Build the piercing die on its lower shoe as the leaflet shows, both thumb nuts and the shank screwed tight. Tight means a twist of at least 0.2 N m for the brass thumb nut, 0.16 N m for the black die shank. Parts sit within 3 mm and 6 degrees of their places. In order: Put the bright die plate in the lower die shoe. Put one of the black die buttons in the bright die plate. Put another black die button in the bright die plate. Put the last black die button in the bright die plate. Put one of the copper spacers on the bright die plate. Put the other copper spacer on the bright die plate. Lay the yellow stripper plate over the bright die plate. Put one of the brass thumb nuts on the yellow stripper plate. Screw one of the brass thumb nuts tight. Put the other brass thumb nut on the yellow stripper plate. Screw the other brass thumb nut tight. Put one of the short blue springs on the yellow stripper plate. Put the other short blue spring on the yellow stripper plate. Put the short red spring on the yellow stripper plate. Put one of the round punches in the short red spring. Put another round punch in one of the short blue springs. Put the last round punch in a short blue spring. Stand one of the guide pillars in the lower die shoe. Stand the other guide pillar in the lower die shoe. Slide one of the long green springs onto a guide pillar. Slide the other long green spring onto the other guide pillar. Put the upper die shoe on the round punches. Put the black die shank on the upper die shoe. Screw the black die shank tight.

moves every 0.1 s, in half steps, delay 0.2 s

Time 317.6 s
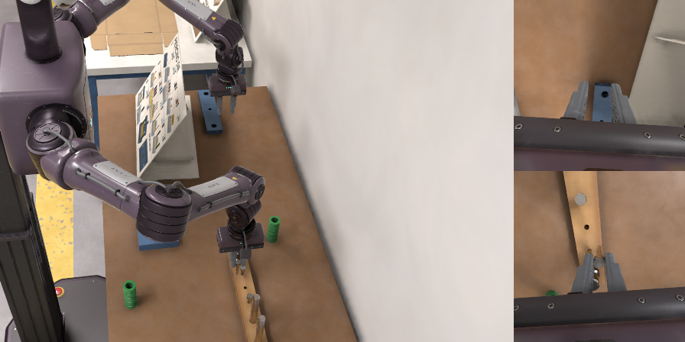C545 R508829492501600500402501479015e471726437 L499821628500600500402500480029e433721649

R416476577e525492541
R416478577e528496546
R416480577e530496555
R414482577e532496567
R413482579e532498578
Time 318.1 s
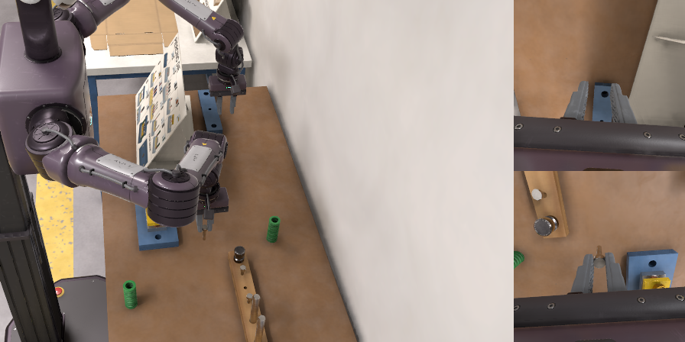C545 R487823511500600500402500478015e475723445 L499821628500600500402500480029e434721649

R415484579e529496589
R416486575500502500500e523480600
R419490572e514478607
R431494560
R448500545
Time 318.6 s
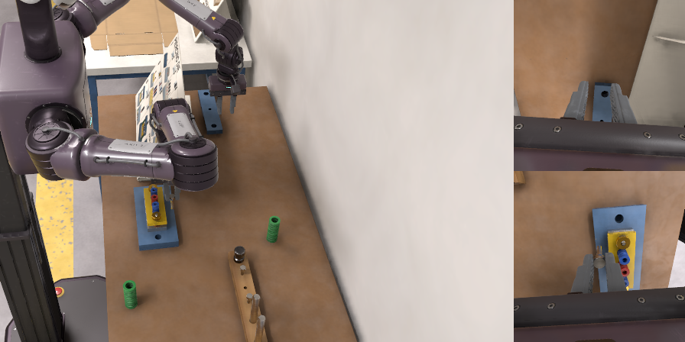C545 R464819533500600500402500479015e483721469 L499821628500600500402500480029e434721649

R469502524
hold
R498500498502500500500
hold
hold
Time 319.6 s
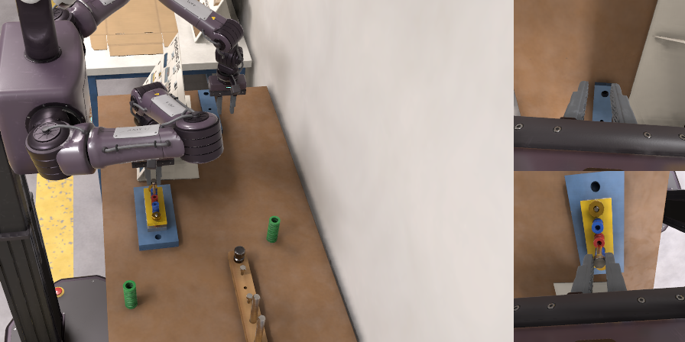C545 R452819543500600500402500479015e484721484 L498821629500600500402500480029e434721649

hold
R498500498
hold
hold
R498502498
R498506498
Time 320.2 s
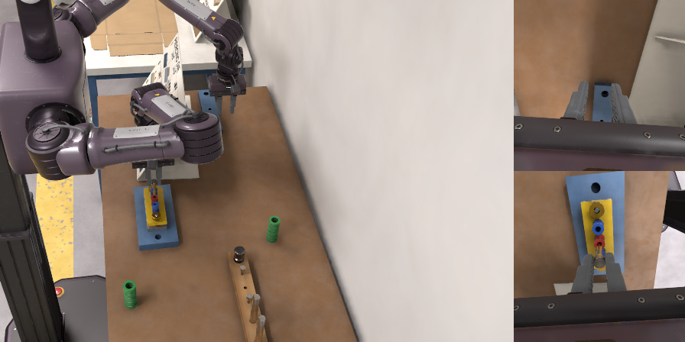C545 R452819543500600500402500479015e484721484 L499821629500600500402500480029e434721649

R498508498500500502500
R498510498
R498510498
R498510498
R496510497
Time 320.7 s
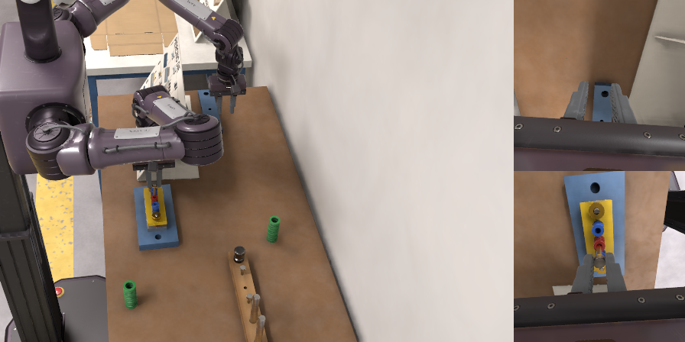C545 R452821543499600500402499479015e484723484 L499821629500600500402500480029e434721649

R496510497
R498510498
R498510498
R498508498
R498508498
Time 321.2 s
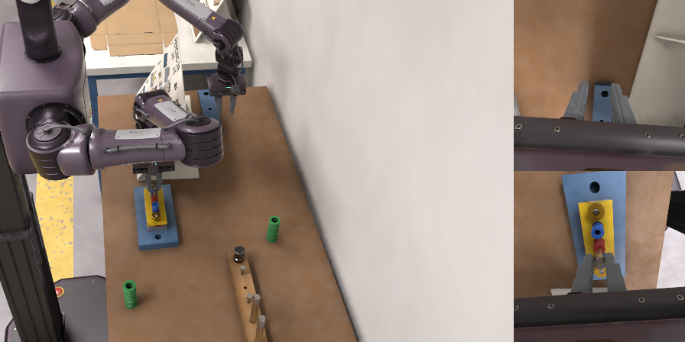C545 R452824543499600500402499479015e484725485 L499821629500600500402500480029e434721649

R498510498
R498512498
R498510498
R498508498
R498510498
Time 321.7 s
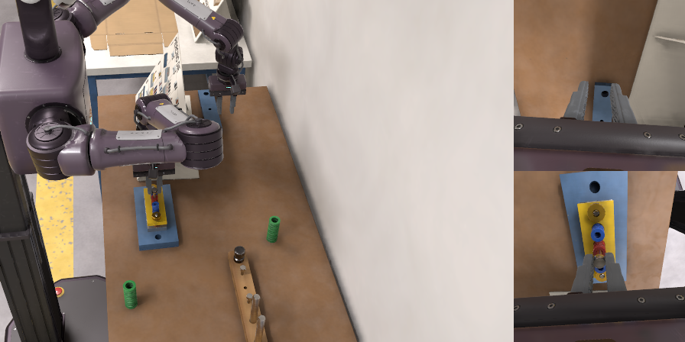C545 R452827543499600500402499479015e485726485 L499821629500600500402500480029e434721649

R498510498
R498508498
R498506498
R498506498
R498504498
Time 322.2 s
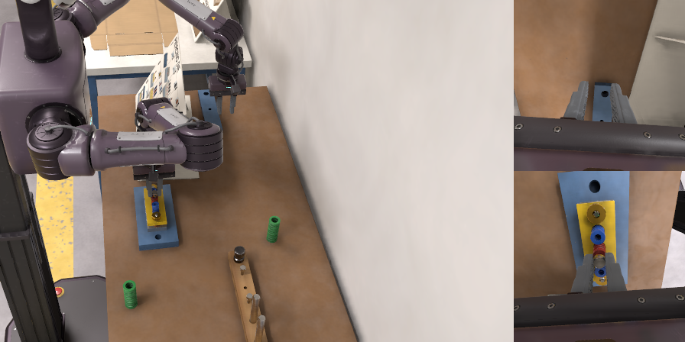C545 R452830543499600500402499479015e485729486 L499821629500600500402500480029e434721649

R496504497
R498508498
R498506498
R498502498
hold
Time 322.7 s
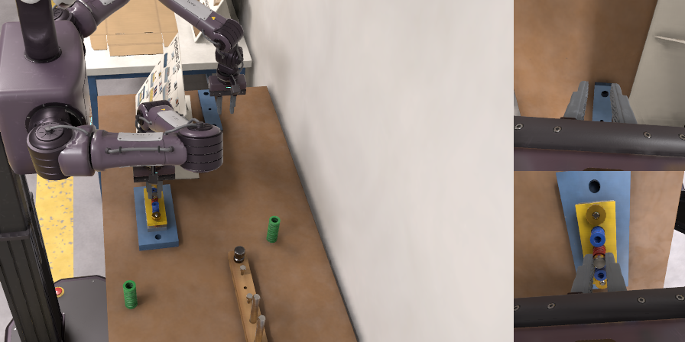C545 R452832543499600500402499479015e485730486 L498821629500600500402500480029e434721649

hold
R498500498500500500517
hold
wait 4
R496488497e500484500
R496470497e499476496
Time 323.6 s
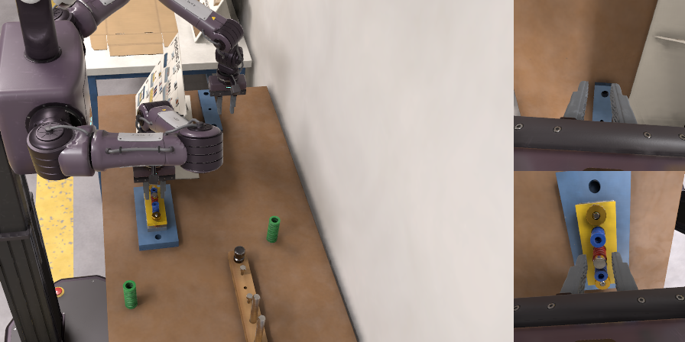C545 R452832543499600500402499479032e485730486 L499821629500600500402500480029e434721649

R515464485
R547470458
R575482437
R588500425
R590510424e483490411
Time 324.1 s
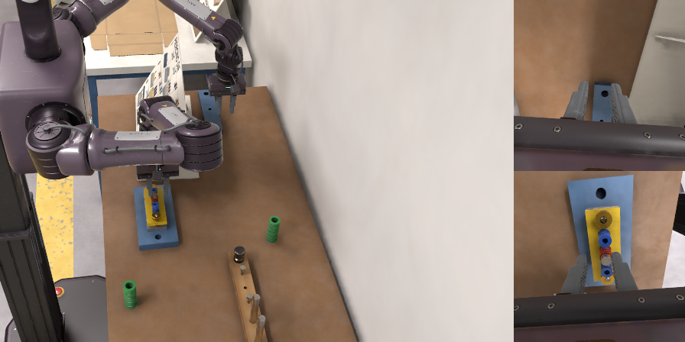C545 R457826539499600500402499479032e485724479 L498821629500600500402500480029e434721649

R590514424e480492427
R590514426
R590516426500498498500
R590520426
R590520424
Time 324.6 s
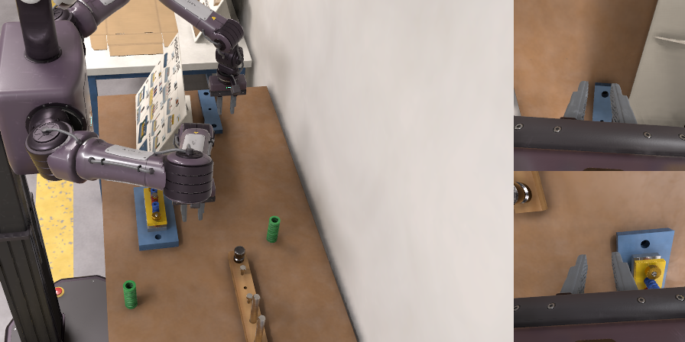C545 R483828519499600500402499479032e480722455 L499821628500600500402500480029e434721649

R588520425
R585520429e493522482
R571518438
R552514455
R531506476
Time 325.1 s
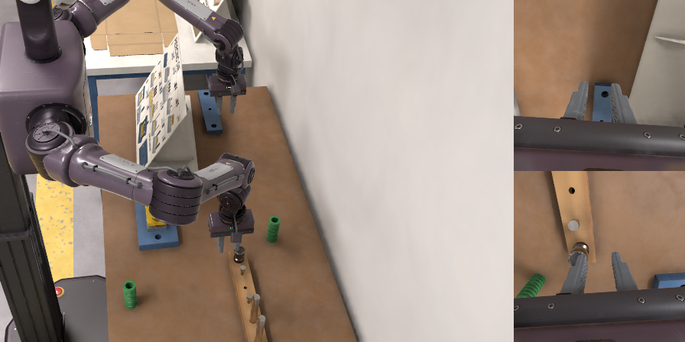C545 R509834499499600500402499478032e475725444 L499821628500600500402500480029e433721649

R510502490
hold
hold
R496498501500500498500
hold
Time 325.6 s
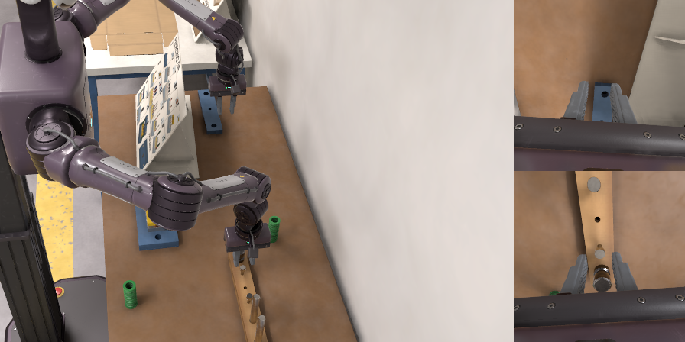C545 R517836492500600500402500478032e475727444 L499821628500600500402500480029e433721649

R498498500
hold
hold
R498498502
hold
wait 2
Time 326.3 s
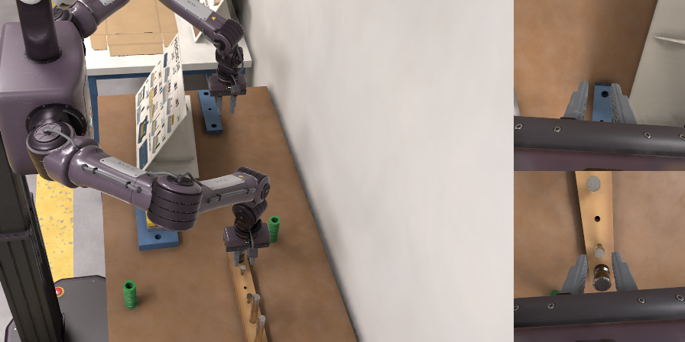C545 R516836492500600500402500478032e475727444 L499821628500600500402500480029e433721649

R498508500
R498516500
R496526499
R498530500
R498524500
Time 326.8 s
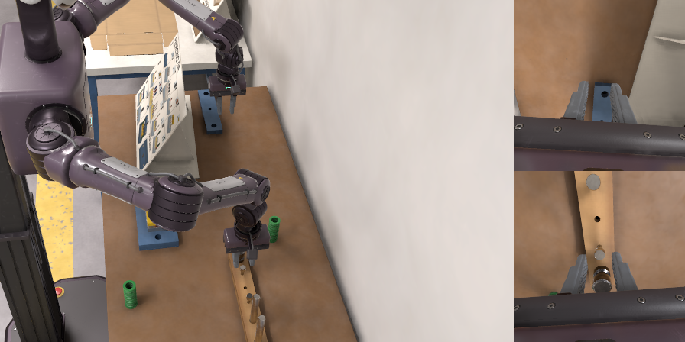C545 R517839493500600500402500478032e476728444 L499821628500600500402500480029e433721649

R498514500
R496506499
hold
hold
R498498500500500500468
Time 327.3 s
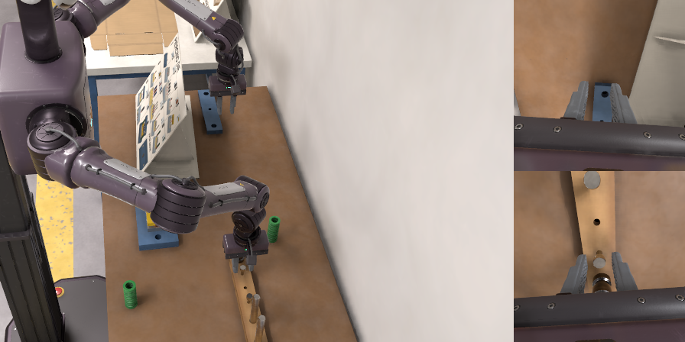C545 R516844493500600500402500478032e476731446 L499821628500600500402500480029e433721649

hold
hold
hold
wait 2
R498494500
R498486500
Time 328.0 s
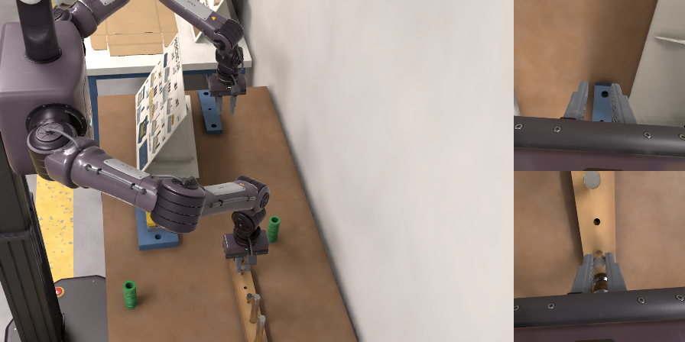C545 R516844493500600500402500478015e477731446 L499821628500600500402500480029e433721649

R498472500
R496460499
R478448510
R445440530e492470490
R419440547e494470497
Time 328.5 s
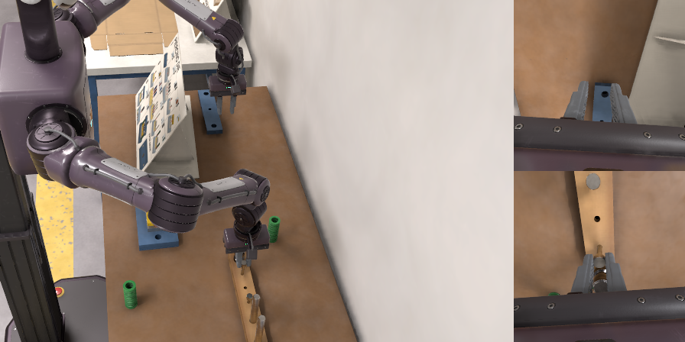C545 R516837493500600500402500478015e475729444 L499821628500600500402500480029e433721649

R405450559e501480506
R402458564e508484520
R403462569
R406466573
R408470576
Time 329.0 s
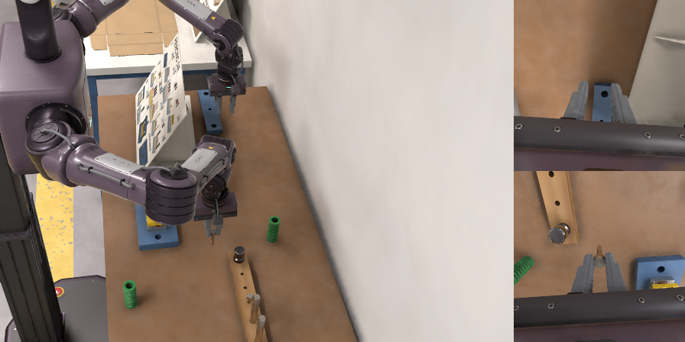C545 R493823507501600500402501478015e474721443 L498821628500600500402500480029e434721649

R409472580500502502500
R411474582e529486589
R414476587e524472609
R417478590e513468619
R424490587e508488614
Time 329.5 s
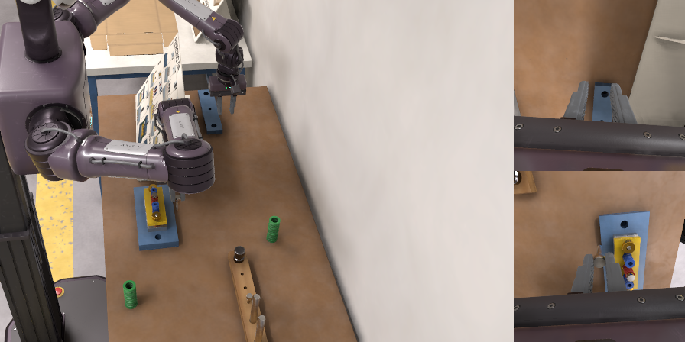C545 R468815530500600500402500479015e481718461 L499822628500600500402500480029e434721649

R434504579e502508604
R452518556
R479528522
R496522501
R499510494
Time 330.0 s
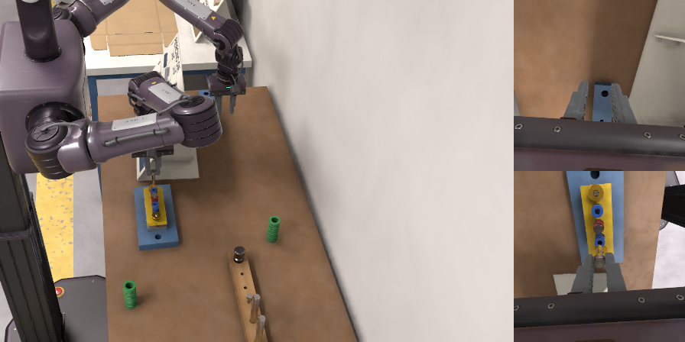C545 R451816550500600499402500479015e482716490 L498822629500600500402500480029e434721649

hold
hold
hold
hold
hold
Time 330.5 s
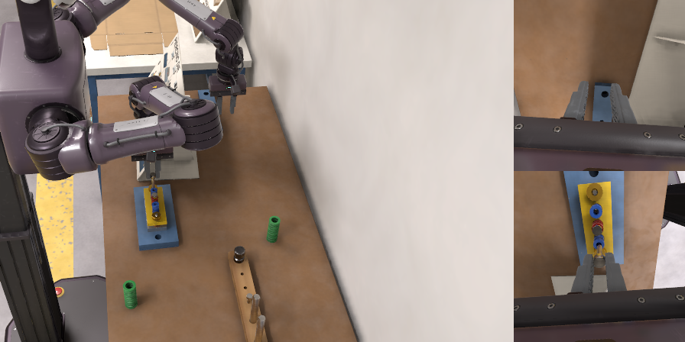C545 R451818550500600500402500479015e483718491 L499821628500600500402500480029e434721648

hold
hold
R499498496
R499498496
hold
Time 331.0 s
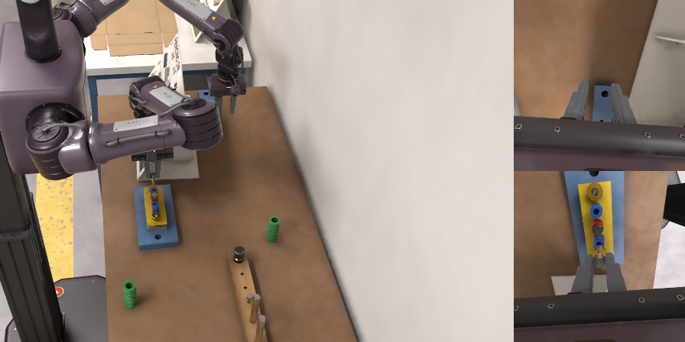C545 R451818550500600500402500479015e483718491 L499821628500600500402500480029e434721649

hold
R498502498
R498506498
R498510498500500498500
R498510498
R498510498
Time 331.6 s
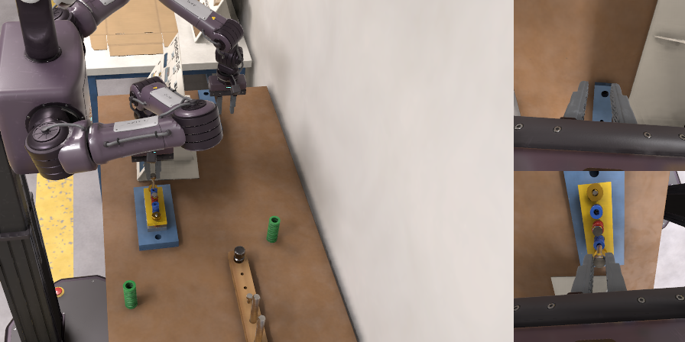C545 R451820549500600500402500479015e483719492 L499821628500600500402500480029e434721649

R498510498
R498510498
R498510498
R496510497
R496510497
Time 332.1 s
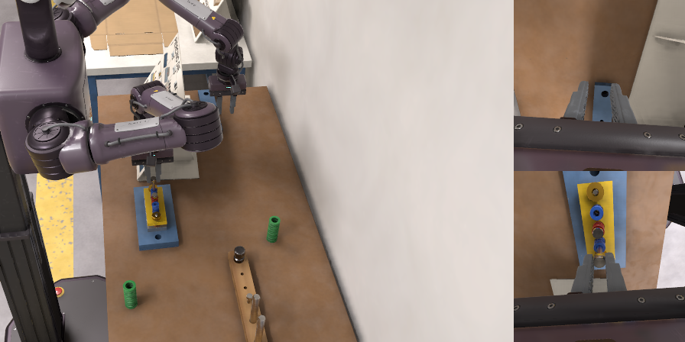C545 R451823549501600500402501479015e483721492 L499821629500600500402500480029e434721649

R498510498
R498510498
R498510498
R498510498
R498510498
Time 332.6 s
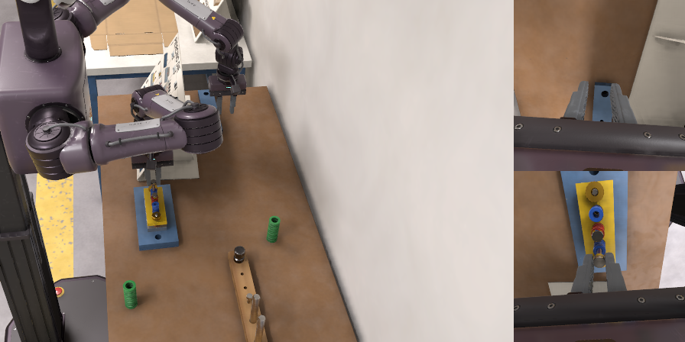C545 R451826549501600500402501479015e483723493 L499821629500600500402500480029e434721649

R498510498
R496510497
R496508497
R498508498
R498506498
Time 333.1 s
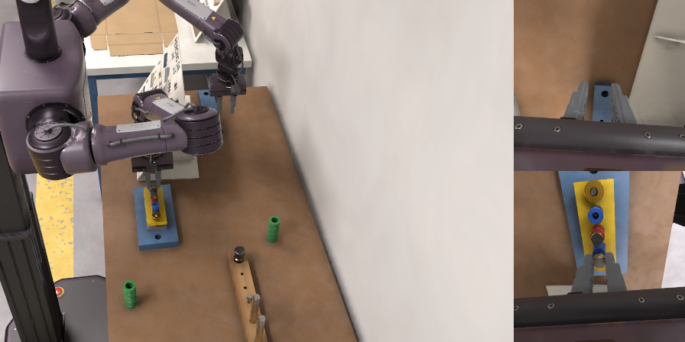C545 R451829549501600500402501479015e483725494 L499821629500600500402500480029e434721649

R498504498
R498504498
R498506498
R498508498
R499506496
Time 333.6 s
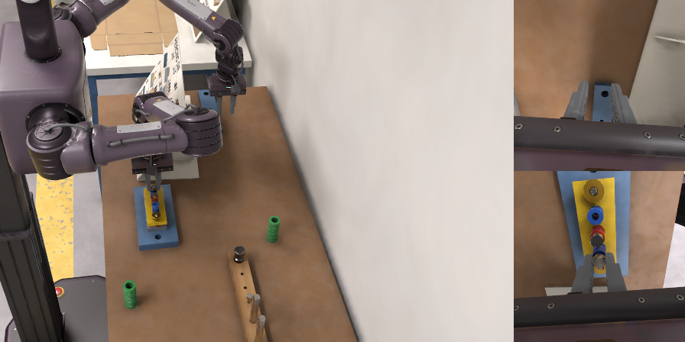C545 R451831550501600500402501479015e483727494 L499821629500600500402500480029e434721649

hold
hold
hold
R498500498500500500517
hold
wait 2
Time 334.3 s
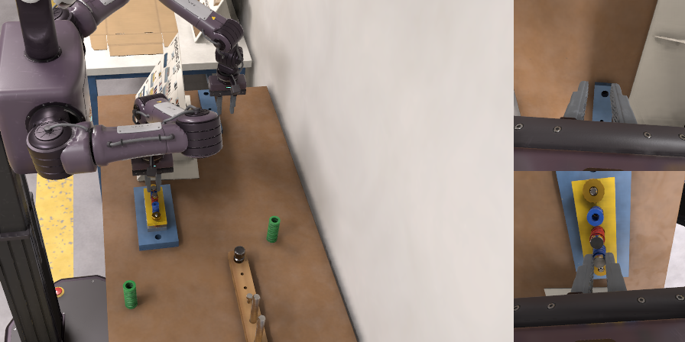C545 R451832549501600500402501479015e484727494 L498821629500600500402500480029e434721649

hold
hold
R498488498e498488502
R498470498
R512464482
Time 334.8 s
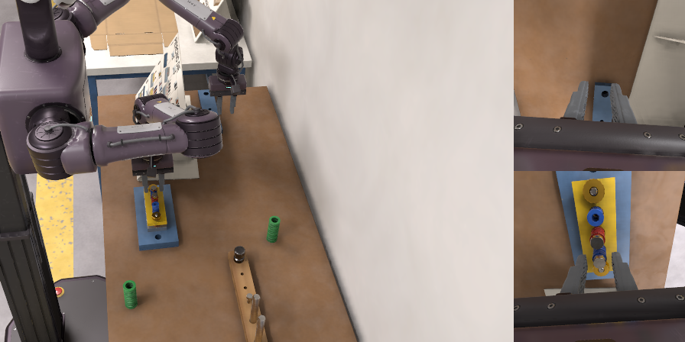C545 R451832549501600500402501479032e484727494 L499822628500600500402500480029e434721649

R538470450
R559482426
R572494414e496480395
R575504409e487484398
R575508411e481492400
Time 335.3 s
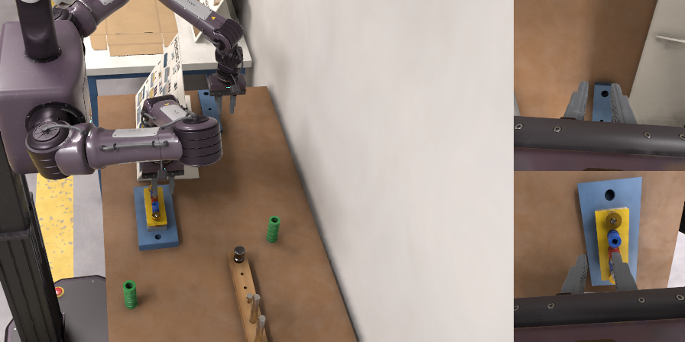C545 R461825538501600500402501479032e484721481 L498821629500600500402500480029e434721649

R572510412e475498408
R574510413e472510413
R574512413e470526415
R575514411e467536420
R575516409e468528437
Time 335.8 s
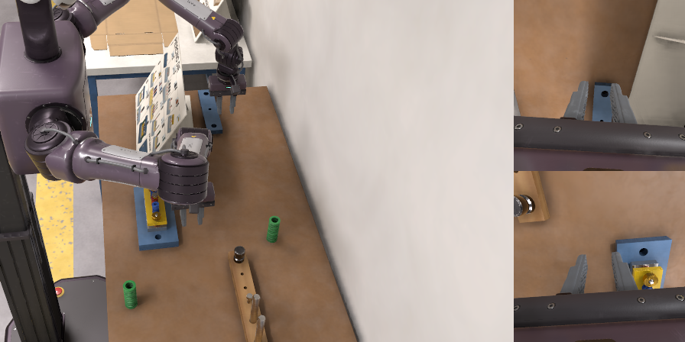C545 R483828514500600500402500479032e478719453 L498821628500600500402500480029e433721649

R575516411498498500500e471522450
R574514413e477524463
R574516415e484518477
R571516416e491508486
R569514418e498504498
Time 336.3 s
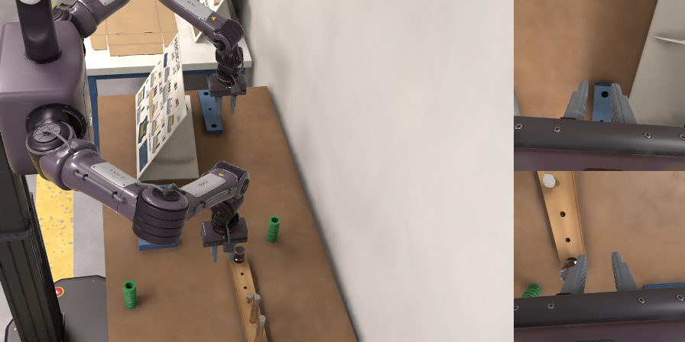C545 R506833487500600500402500478032e469728434 L499821628500600500402500480029e433721649

R559512430
R543508449
R524504470
R508500489
hold
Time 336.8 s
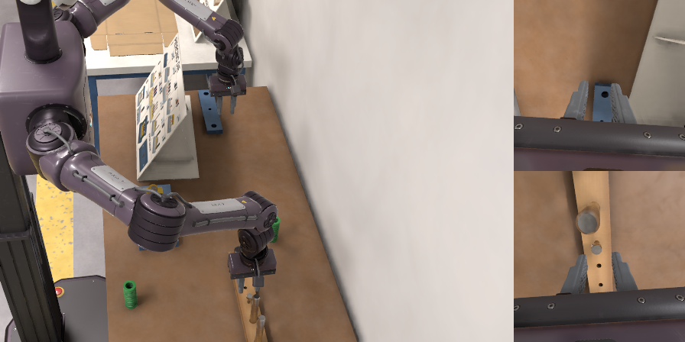C545 R521836470500600500402500478032e468729433 L499821628500600500402500480029e433721649

R498498502
hold
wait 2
R497498504
hold
hold
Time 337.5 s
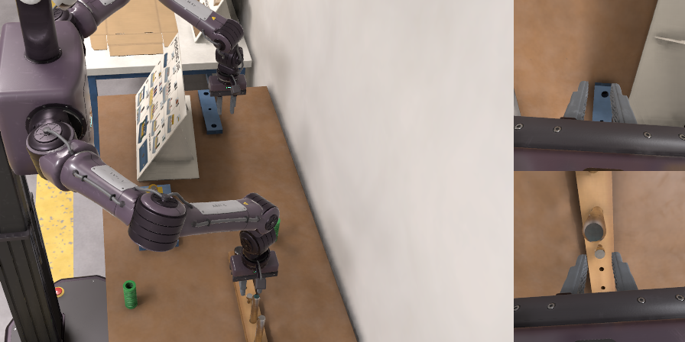C545 R521836470500600500402500478032e468729433 L499821628500600500402500480029e433721649

R496498501
hold
R498500500
R498508500
R496516501
R498524500
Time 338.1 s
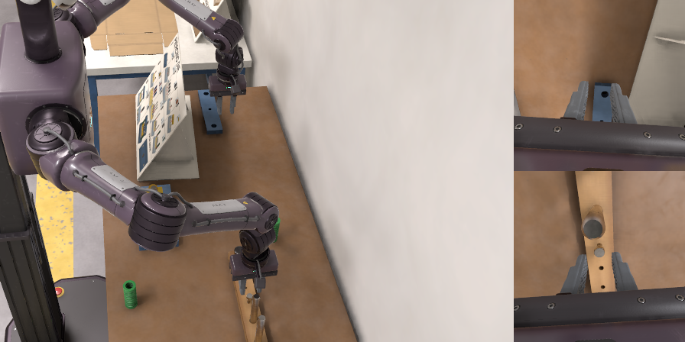C545 R521836470500600500402500478032e468729433 L499821628500600500402500480029e433721649

R498528500
R496524499
R496514499
R498506502
R498500502
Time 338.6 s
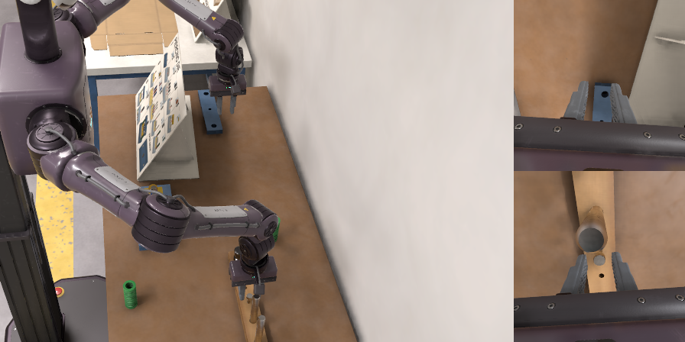C545 R521843470500600500402500478032e470732435 L499821628500600500402500480029e433721649

hold
hold
R498498500500500500468
hold
hold
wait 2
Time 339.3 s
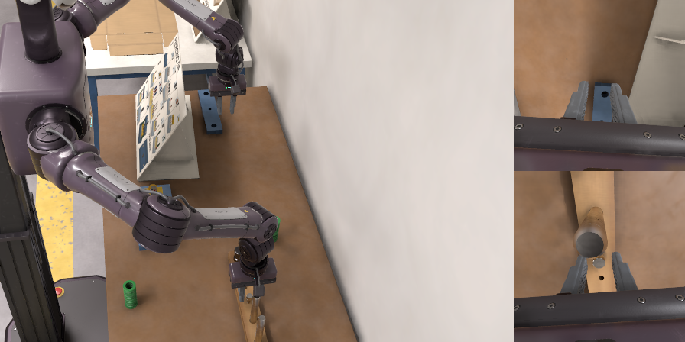C545 R521844470500600500402500478032e470732435 L499821628500600500402500480029e433721649

hold
R498496502
R498490502
R498480500
R498466500
R491452504
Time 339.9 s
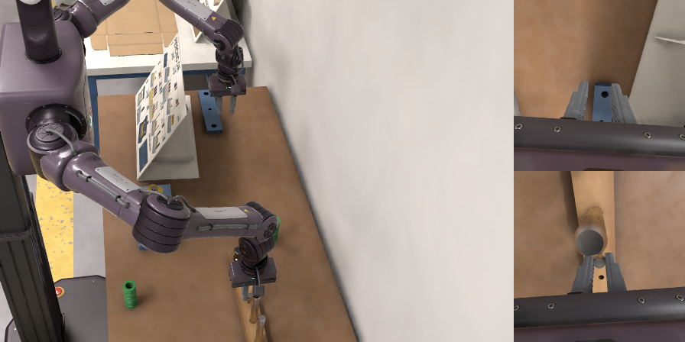C545 R521843471500600500402500478015e469732434 L499821628500600500402500480029e433721649

R466444530e491472492
R439442560
R422448576
R414456583
R412464585
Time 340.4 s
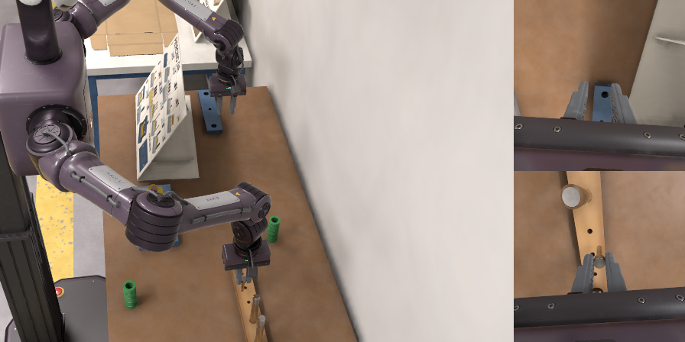C545 R514831477501600500402501478015e466726431 L499821628500600500402500480029e433721649

R412468587e522488525
R412470587e531484541
R410472586e535484550
R410474586e539490561
R410476586e542490576
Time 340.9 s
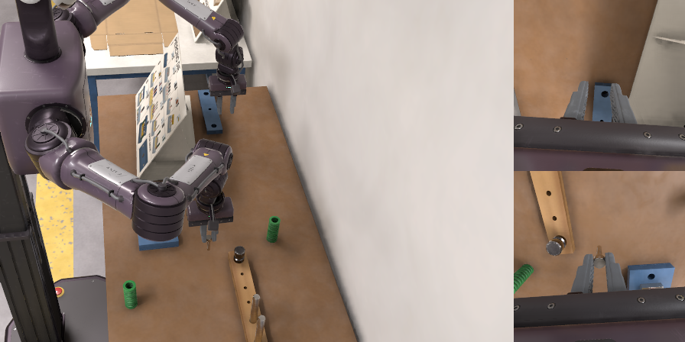C545 R488820503501600499402501478015e472722439 L499821628500600500402500480029e434721649

R409480588502502502500e541474594
R412484587e534468607
R414492583e530486610
R420500574
R446514548
